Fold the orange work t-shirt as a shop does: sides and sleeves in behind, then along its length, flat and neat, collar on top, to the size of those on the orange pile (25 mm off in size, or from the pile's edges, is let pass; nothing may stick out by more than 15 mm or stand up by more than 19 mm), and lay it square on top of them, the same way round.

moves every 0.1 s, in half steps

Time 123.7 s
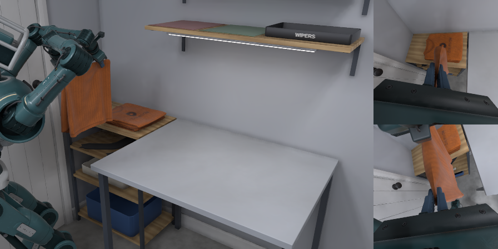C522 R370598649505576564578537449008e410562550 L398598689511571569578538449007e325562684

hold
hold
hold
hold
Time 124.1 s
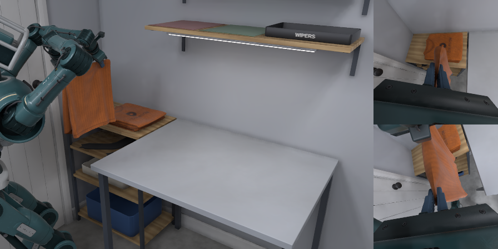C522 R370598648505576564578537449008e410562550 L398598689511571570578538449007e325562684

hold
hold
hold
hold
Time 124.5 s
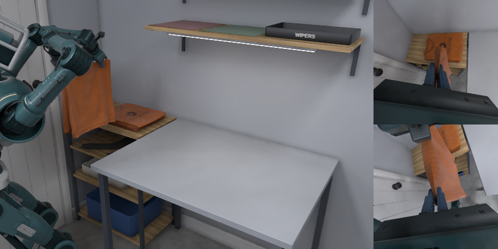C522 R370598648505576564578537449008e410562550 L398598689511571570578538449007e325562684

hold
hold
hold
hold
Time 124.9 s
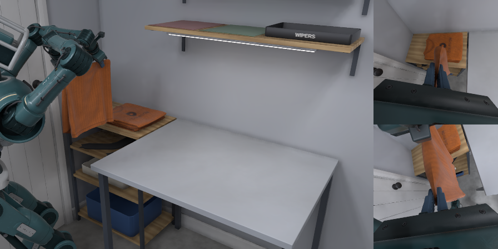C522 R370598648505576564578537449008e410562550 L398598689511571570578538449007e325562684

hold
hold
hold
hold
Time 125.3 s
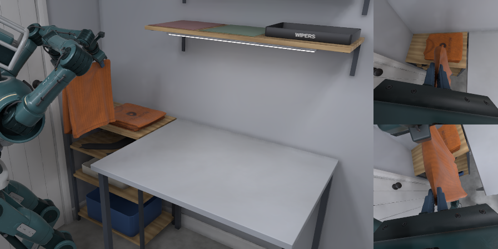C522 R370598648505576564578537449008e410562550 L398598689511571570578538449007e325562684

hold
B502504499
B506511496
B510518494
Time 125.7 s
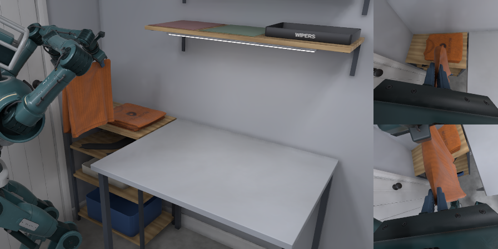C522 R370598650505576565578538449008e409562552 L398598690511571570577538449007e325562686

L498500504 B514525492
B516529491
L498500501 B518532489
B518532489
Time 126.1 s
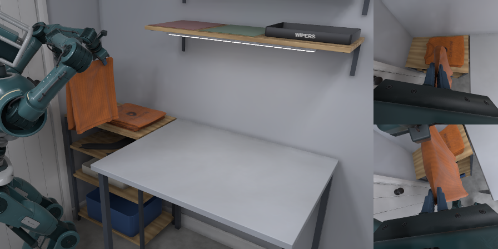C522 R371598662507576564576537447008e407562563 L399598702513571569576538447007e326562700

B517530490
B514527492
B511522493
B508515495
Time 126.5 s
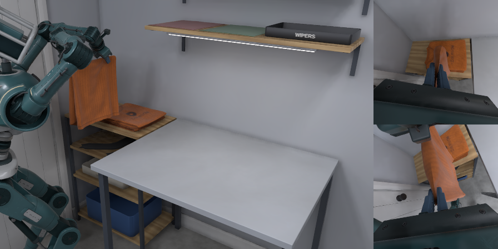C522 R371598674509576564575537445008e405562574 L400598713515571569574538445007e327562713

B504507497
B505503499
B514506498
B528513495
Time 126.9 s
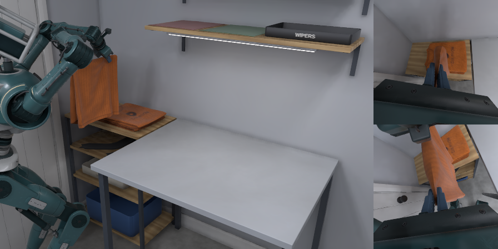C522 R372598677510576564574537445008e406562577 L402597716516571569574538444007e329562717

B540520493
B548524492
B552526491
B553527490
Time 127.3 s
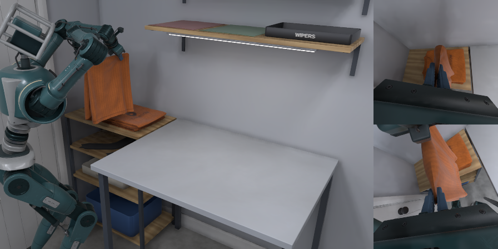C522 R386598695511576564573537443008e416562593 L416598733517571568573538443007e343562734

B550525491
B544522493
B534517494
B521511496
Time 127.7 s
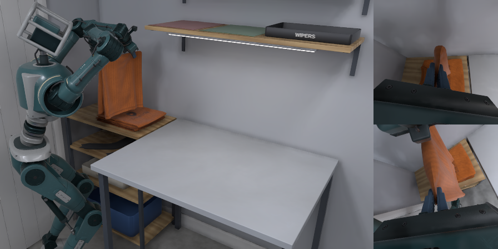C522 R399598712512576563572537441008e427562609 L431598749518571568571538441007e357562752

B508504498
hold
hold
hold
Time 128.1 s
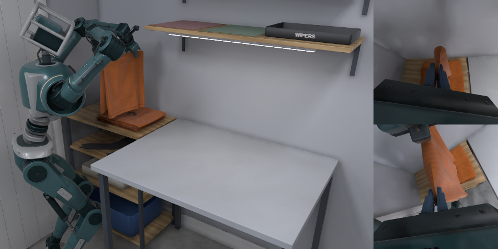C522 R400598713513576564571537441008e428562611 L432598750519571568571538441007e359562754

hold
hold
hold
hold
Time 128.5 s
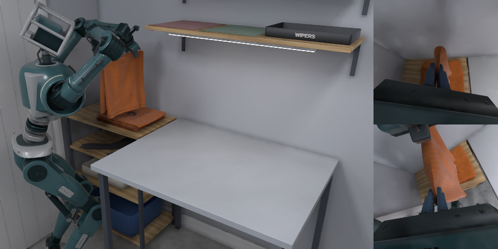C522 R400598713513576563571537441008e428562611 L432598750519571568571538441007e359562754

hold
hold
hold
hold
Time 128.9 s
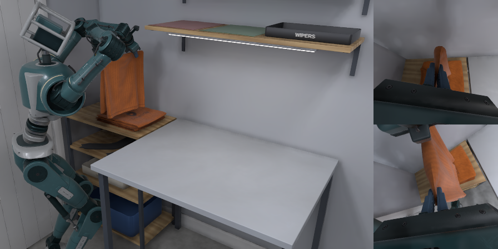C522 R400598713513576563571537441008e428562611 L432598750519571568571538441007e359562754

hold
hold
hold
hold
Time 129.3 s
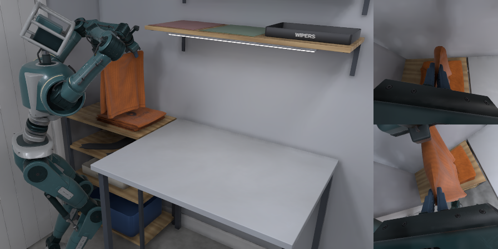C522 R400598713513576563571537441008e428562611 L432598750519571568571538441007e359562754

hold
hold
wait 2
R498500507 L496500508
R496500517501498502500 L491500518501498502500e487492503
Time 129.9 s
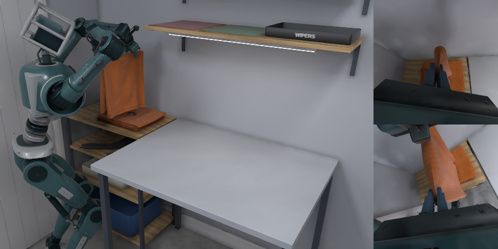C522 R400598714512576564571538441008e428562611 L431598751519571568571538441007e359562754

R493500526501496502500 L489500530501496502500e478486502
R492500530501496502500 L484500537500496500500e476490509
R490502535501496502500 L484500540500496500500
R491502536501496502500 L482500541501494502500
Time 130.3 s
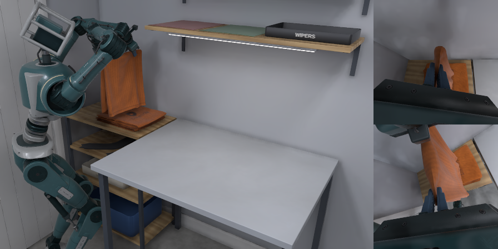C522 R398598721510576564573538444008e428562617 L428598759516571569573538443007e354561756

R491500536501496502500 L483500543501494502500
R491500533503494500500 L484502540501496502500
R490500535503494500500 L484500540501496502500
R490500535501496502500 L484500540501494502500
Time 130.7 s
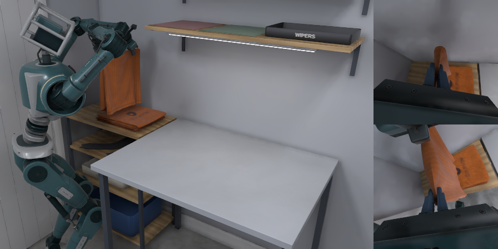C522 R396598728507575565575539447008e428562624 L425598768513571570575539446007e350562761

R490500535501496502500 L484500540501494502500e483500514
R491500536501496502500 L482500541501496502500e480500514
R493500535501496502500 L484500540501496502500
R491500533501494502500 L484500540501494502500
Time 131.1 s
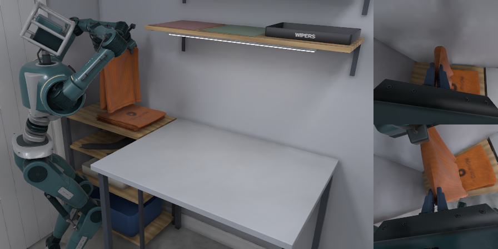C522 R394599736504575566576540449008e427563632 L421599777510570570576540449007e346563765

R490500535503494500500 L484500540501494502500
R490500535503496500500 L485500538501496502500
R492500528501496502500e491500523 L486500533501496502500
R495500519 L490500522
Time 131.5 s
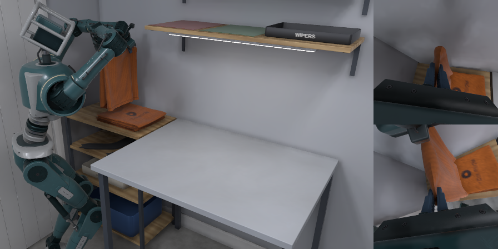C522 R392599743501575566578541452008e425564638 L418599784507570571578541452007e343564768

L495498509
hold
hold
hold
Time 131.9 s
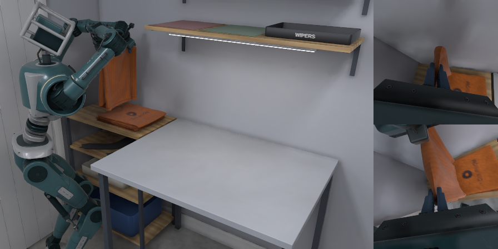C522 R392599743501575566578541452008e425564639 L417599785507570571578541452007e343565769

L500500500
hold
R499498498
hold
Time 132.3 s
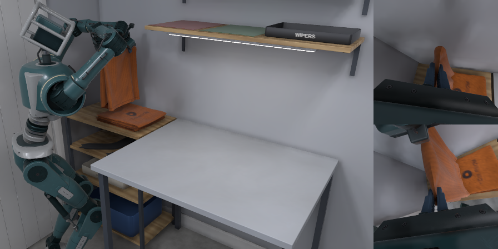C522 R392599743501575566578541452008e425564639 L417599785507570571578541452007e343565769

hold
hold
hold
hold
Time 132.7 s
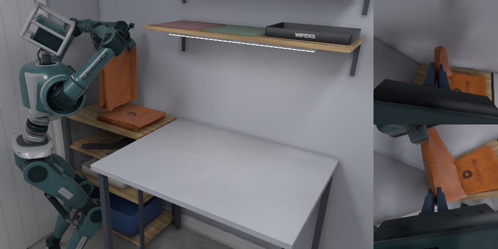C522 R392599743501575566578541452008e425563639 L417599785507570571578541452007e343565769

hold
hold
hold
hold
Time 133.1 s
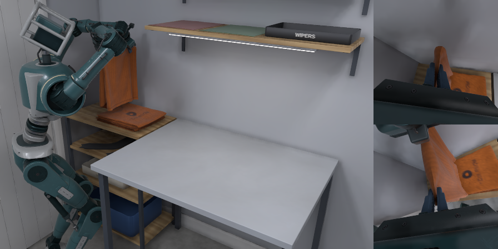C522 R392599743501575566578541452008e425563639 L417599785507570571578541452007e343565769

hold
hold
hold
hold
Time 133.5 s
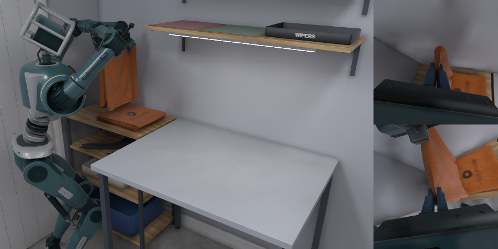C522 R392599743501575566578541452008e425563639 L417599785507570571578541452007e343565769

hold
hold
hold
hold
Le498494494
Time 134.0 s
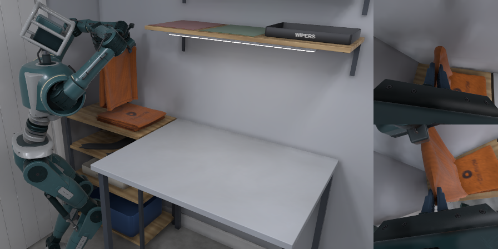C522 R392599743501575566578541452008e425563639 L417599785507570571578541452007e343565769

Le495478481
Le490464466
Le491460458
R500500500 Le491462452
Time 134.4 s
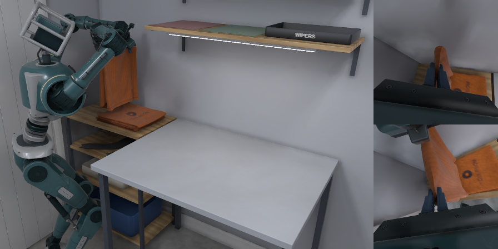C522 R392599743501575566578541452008e425563639 L418599785507570571578541452007e341558763

Le493464451
Le496466449
L500498500500498500500e497468450
Le499480467
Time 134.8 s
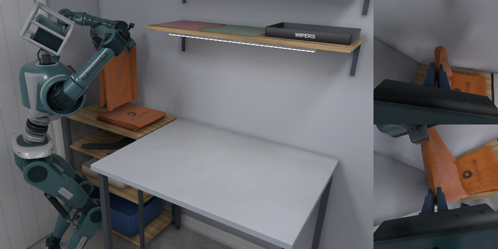C522 R392599743501575566578541452008e425564639 L418599785506570571578541453007e340551752

hold
Le498498494
L498500501
hold
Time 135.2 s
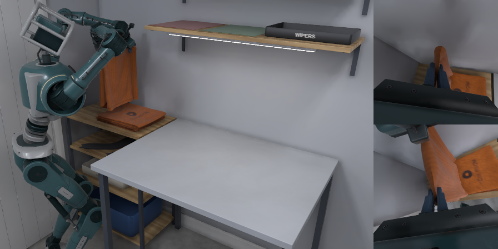C522 R392599743501575566578541452008e425564639 L418599785506570571578541453007e340550750

hold
L500500500
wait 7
R502500499 L502500499 B499500501
R503500497 L505500496500502500500 B499500503
R505500496500502500500 L508498494 B500500504
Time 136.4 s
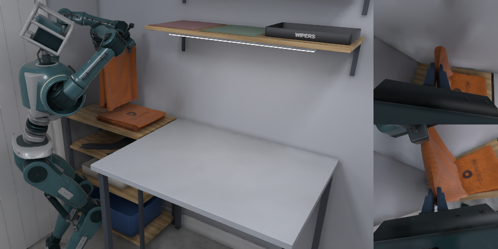C522 R392599743501575566578541453008e425564639 L417599785506570571578541453007e340550750

R506500495 L512498493500502500500 B500500506
R510500494500504500500 L516500492500504500500 B500499508
R512500493500504500500 L517500489 B500499510
R512498490501504502500 L520500486500504500500 B500500512
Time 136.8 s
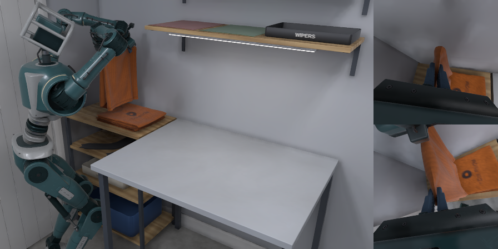C522 R392599743502575566578540452008e426563639 L418599785507570571578541453007e340551749

R515500490501506502500 L524500485501506502500 B500500514
R517500489500506500500 L526500484501508502500 B500500515
R520500486500506500500 L529500481500508500500 B500500517
R521500485500508500500 L532500479500508500500 B500500518
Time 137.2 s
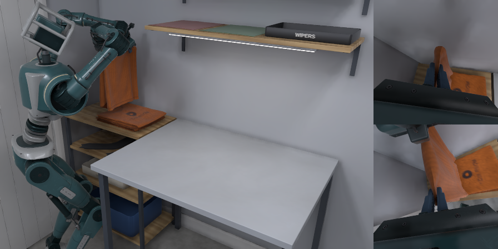C522 R392599743501575567578541453008e428563640 L418599785507570571578541452007e340551749

R521500485500508500500 L533500477500508500500e523502484 B500499519
R523500484500508500500 L535498476502508499500e524502482 B499499520
R524500482500508500500 L538500474502508499500e524504485 B499499521
R524498482500510500500 L538500474500508500500e527506488 B500500522
